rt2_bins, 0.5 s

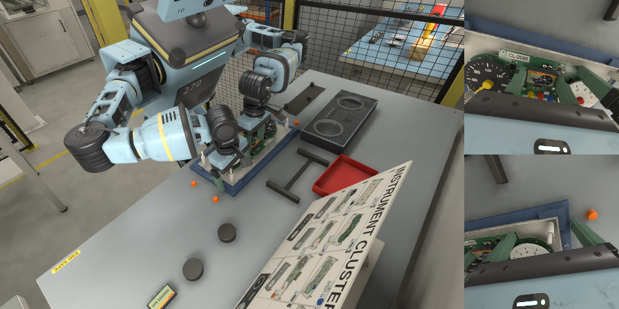R 486 -243 20, 0 13 -99, 0 -99 -13, 110. L 462 -107 39, 0 -1 -100, 1 -100 1, 58. Base. Camera 848 -611 596, -51 51 -69, 75 65 -6

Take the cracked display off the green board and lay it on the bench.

0 128 128 128 128 128 128 0 128 128 151 128 129 128 145 128 128 128
